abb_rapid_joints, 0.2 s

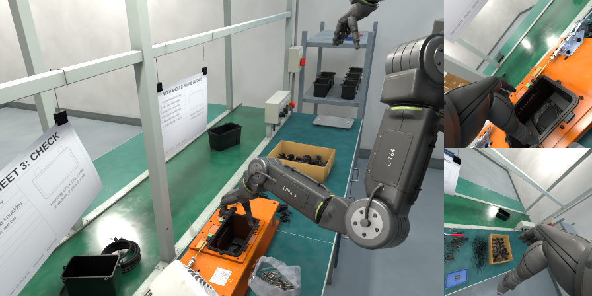R joints 139 8 -113 101 98 -67 89, 474 57 1345, 0 0 -100, 100 0 0, 81, tips 13 -10 103, 18 89 104, 3 90 105, -11 90 102, -24 88 86. L joints -21 21 24 107 9 -63 25, 348 481 910, -6 3 -100, -79 -62 3, 61, tips 13 10 103, 13 -89 104, 5 -37 63, -8 -34 55, -18 -33 50. Torso joints 906. Camera -404 786 1502, 86 -31 -41, -35 -93 -3
T_ROB_R: MoveAbsJ [138.6,8.1,-113.0,101.0,98.0,-67.2,88.8], vmax, fine, tool0;
T_ROB_R: g_MoveTo 80.6;
T_ROB_R: Set_thumb [12.5,-10.3,103.3];
T_ROB_R: Set_index [17.8,89.0,104.3];
T_ROB_R: Set_middle [3.3,89.6,105.3];
T_ROB_R: Set_ring [-10.6,89.9,102.2];
T_ROB_R: Set_little [-23.7,87.8,85.8];
T_ROB_L: MoveAbsJ [-20.8,21.4,24.5,106.8,9.5,-63.3,25.0], vmax, fine, tool0;
T_ROB_L: g_MoveTo 60.5;
T_ROB_L: Set_thumb [12.8,10.2,103.0];
T_ROB_L: Set_index [12.9,-88.8,103.7];
T_ROB_L: Set_middle [5.2,-37.0,62.9];
T_ROB_L: Set_ring [-8.5,-33.5,55.4];
T_ROB_L: Set_little [-18.2,-32.7,49.7];
Set_torso [905.7];

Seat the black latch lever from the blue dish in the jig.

T_ROB_L: MoveAbsJ [-21.1,21.5,22.5,108.2,9.9,-63.1,23.7], vmax, fine, tool0;
T_ROB_L: g_MoveTo 39.5;
T_ROB_L: Set_thumb [12.8,-4.8,96.6];
T_ROB_L: Set_index [12.8,-71.5,93.8];
T_ROB_L: Set_middle [5.3,-37.1,63.4];
T_ROB_L: Set_ring [-8.6,-33.6,55.3];
T_ROB_L: Set_little [-18.0,-32.7,49.6];
